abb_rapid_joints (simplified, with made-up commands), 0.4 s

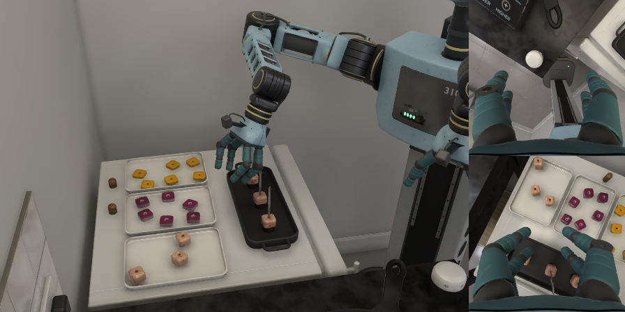R joints 117 68 -113 122 -108 74 -23, 507 -279 166, 49 -9 -87, -18 -98 0, 46, tips 19 -31 131, 19 31 131, -19 31 131, -19 -31 131. L joints 118 48 -89 109 -64 104 -25, 398 164 284, 0 0 -100, 0 -100 0, 112, tips 19 66 131, 19 -66 131, -19 -66 131, -19 66 131. Torso joints 683. Base. Camera 1164 384 837, -59 -59 -56, -70 71 -1
T_ROB_R: MoveAbsJ [117.0,68.1,-112.7,122.3,-107.7,74.0,-23.2], v10, fine, tool0;
T_ROB_R: g_MoveTo 45.6;
T_ROB_R: Set_thumb [18.6,-31.1,130.8];
T_ROB_R: Set_index [18.6,30.6,130.8];
T_ROB_R: Set_middle [-18.6,31.2,131.0];
T_ROB_R: Set_ring [-18.6,-31.3,131.1];
T_ROB_L: MoveAbsJ [118.3,47.5,-88.8,109.4,-64.1,103.9,-24.7], v10, fine, tool0;
T_ROB_L: g_MoveTo 111.7;
T_ROB_L: Set_thumb [18.6,66.1,131.0];
T_ROB_L: Set_index [18.6,-66.1,131.1];
T_ROB_L: Set_middle [-18.6,-66.1,131.1];
T_ROB_L: Set_ring [-18.6,66.1,131.0];
Set_torso [683.3];
Set_base [0.0,0.0,0.0];

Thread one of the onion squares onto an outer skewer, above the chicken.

T_ROB_R: MoveAbsJ [109.3,74.2,-118.7,99.8,-93.5,54.7,-74.6], v300, fine, tool0;
T_ROB_R: g_MoveTo 45.9;
T_ROB_R: Set_index [18.6,31.1,130.6];
T_ROB_R: Set_middle [-18.6,31.6,130.9];
T_ROB_R: Set_ring [-18.6,-31.7,130.8];
T_ROB_L: MoveAbsJ [118.3,47.5,-88.8,109.4,-64.1,104.0,-24.6], v10, fine, tool0;
Set_base [0.1,0.0,0.0];
